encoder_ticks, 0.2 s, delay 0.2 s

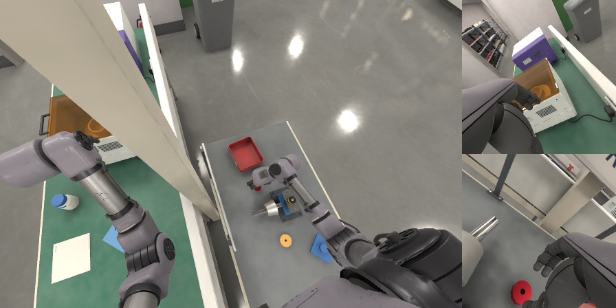R joints -10 14 97 48 -76 -77, 340 -262 66, 2 -4 -100, 29 96 -4, 44, tips 15 17 124, 23 77 125, 5 76 125, -11 40 65, -27 38 58. L joints 37 -10 99 -10 -99 -2, 608 214 429, 0 0 -100, -100 0 0, 96, tips 15 12 123, 26 -105 124, 5 -106 125, -16 -106 122, -40 -102 103. Torso joints 675. Base. Head -30 66. Camera 212 -30 945, 35 -20 -91, -50 -87 0
1936,2210,3154,2589,1186,1168,44,15,17,124,23,77,125,5,76,125,-11,40,65,-27,38,58,2467,1935,3175,1935,925,2031,96,15,12,123,26,-105,124,5,-106,125,-16,-106,122,-40,-102,103,675,0,0,2048,1707,2799

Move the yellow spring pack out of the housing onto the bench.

1828,2171,3363,2399,1249,1388,44,15,17,124,23,77,125,5,76,125,-12,40,65,-27,38,59,2466,1935,3175,1934,925,2030,96,15,12,123,26,-105,124,5,-106,125,-16,-106,122,-40,-102,103,675,0,0,2048,1707,2798
